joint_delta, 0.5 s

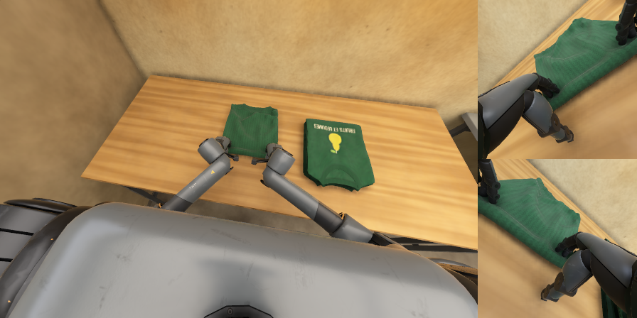R joints 9 29 -54 104 -9 -66 65, 483 -75 24, 1 1 -100, 100 0 1, 84, tips 17 -3 123, 28 97 125, 6 97 125, -17 97 121. L joints -5 18 -35 106 -11 -62 41, 484 134 25, 0 0 -100, -100 0 0, 83, tips 16 3 123, 28 -96 125, 6 -97 125, -17 -97 121. Torso joints 755. Base. Head 9 62. Camera 114 10 691, 46 7 -88, 16 -99 0

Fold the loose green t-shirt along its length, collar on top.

R501499500498505499498499t500500500i500499499m500498500 L502500500498504497499498t500499500i500500499m500502501r500500500 B487500500
